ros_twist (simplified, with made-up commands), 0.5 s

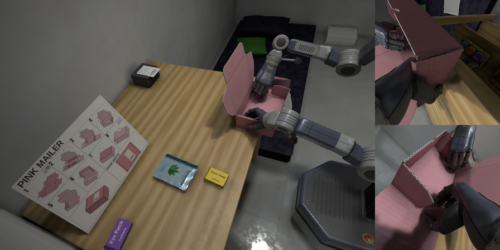R 562 -144 803, 22 0 -98, 5 100 1, 45, tips 15 17 125, 21 76 125, 4 77 125, -12 77 122, -27 79 109. L 580 93 805, 74 15 -66, 0 98 22, 6, tips 16 -43 120, 20 -65 124, 4 -63 124, -13 -65 122, -28 -67 110. Base. Camera 474 750 1613, 34 -56 -76, -91 -38 -14

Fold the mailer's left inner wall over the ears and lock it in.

right_twist: {linear: {x: 0.001, y: 0.000, z: 0.000}, angular: {x: 0.00, y: 0.00, z: 0.00}}
right_gripper: {position: 0.045}
right_thumb: {thumb_x: 0.000, thumb_y: 0.000, thumb_z: 0.000}
right_index: {index_x: 0.000, index_y: 0.000, index_z: 0.000}
right_middle: {middle_x: 0.000, middle_y: 0.000, middle_z: 0.000}
right_ring: {ring_x: 0.000, ring_y: 0.000, ring_z: 0.000}
right_little: {little_x: 0.000, little_y: 0.000, little_z: 0.000}
left_twist: {linear: {x: -0.006, y: -0.006, z: 0.017}, angular: {x: -0.18, y: 0.24, z: 0.20}}
left_gripper: {position: 0.017}
left_thumb: {thumb_x: -0.004, thumb_y: 0.031, thumb_z: 0.010}
left_index: {index_x: 0.001, index_y: -0.018, index_z: 0.004}
left_middle: {middle_x: 0.001, middle_y: -0.005, middle_z: 0.004}
left_ring: {ring_x: 0.000, ring_y: 0.000, ring_z: 0.000}
left_little: {little_x: 0.000, little_y: 0.000, little_z: 0.000}
cmd_vel: {linear: {x: 0.000, y: 0.000}, angular: {z: 0.000}}
